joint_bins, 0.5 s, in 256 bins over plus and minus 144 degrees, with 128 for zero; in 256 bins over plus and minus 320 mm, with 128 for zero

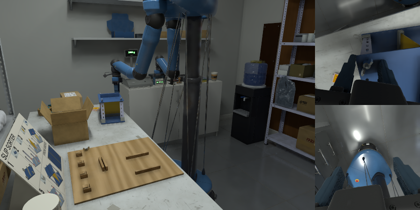R joints 52 -9 121 0 -112 0, 260 -442 187, 0 0 -100, -78 -62 0, 94. L joints -32 21 83 0 -103 -133, 489 -38 178, 0 0 -100, -27 96 0, 43. Torso joints 774. Base. Camera -352 1504 573, 30 -91 -28, -95 -31 0

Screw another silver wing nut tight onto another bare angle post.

128 128 128 128 128 128 255 128 128 128 128 128 185 117 128 128 128 128
